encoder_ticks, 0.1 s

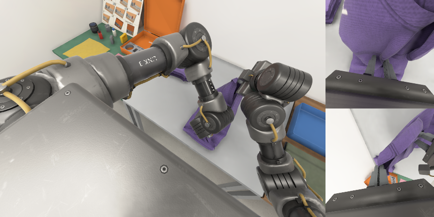R joints 41 -3 -48 113 43 -106 -81, 569 18 318, 61 32 -72, -77 4 -64, 2. L joints 83 -6 -132 103 -67 -61 21, 517 34 95, 73 -8 -68, -12 -99 -1, 22. Torso joints 836. Base. Camera 105 40 716, 42 31 -86, 59 -81 0
2514,2010,1500,3332,2541,846,1129,2,2994,1975,549,3224,1281,1348,2287,22,836,0,0,2048

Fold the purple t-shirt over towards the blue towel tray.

2514,2012,1499,3334,2541,846,1130,0,2989,1984,557,3225,1281,1343,2277,13,836,0,0,2048
